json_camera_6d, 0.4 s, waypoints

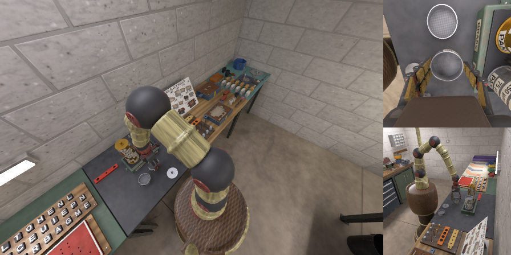R -270 256 902, 0 62 78, -77 -51 40, 79. Base. Camera 961, 0 -62 -79
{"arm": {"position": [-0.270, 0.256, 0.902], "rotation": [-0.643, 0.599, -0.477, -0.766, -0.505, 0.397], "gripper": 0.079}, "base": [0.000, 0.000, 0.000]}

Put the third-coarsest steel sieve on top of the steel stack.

{"arm": {"position": [-0.294, 0.126, 0.836], "rotation": [-0.643, 0.600, -0.477, -0.766, -0.502, 0.401], "gripper": 0.069}, "base": [0.000, 0.000, 0.000]}
